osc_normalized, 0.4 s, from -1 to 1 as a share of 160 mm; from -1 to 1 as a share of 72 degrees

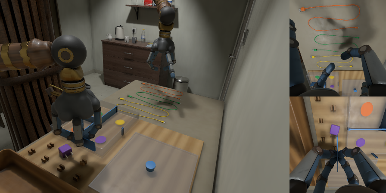R 595 -288 98, 1 0 -100, 71 70 0, 3, tips 0 -13 172, 11 0 172, 1 10 172, -11 -2 172. L 636 286 193, 0 0 -100, 70 71 0, 32, tips 0 26 163, 146 0 157, 0 -26 162, -146 0 157. Base. Camera 950 -591 483, -37 81 -45, 89 44 7

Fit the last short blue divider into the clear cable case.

[-0.030, 0.638, -0.024, 0.000, 0.000, 0.000, 1.00, 0.000, 0.000, 0.000, 0.000, 0.000, 0.000, 0.000, 0.000, 0.000, 0.000, 0.007, 0.000, 0.002, 0.004, -0.002, 0.000, 0.000, 0.000, 0.67, 0.000, 0.000, 0.000, 0.000, 0.000, 0.000, 0.000, 0.000, 0.000, 0.000, 0.000, 0.000, 0.000, 0.000, 0.000]
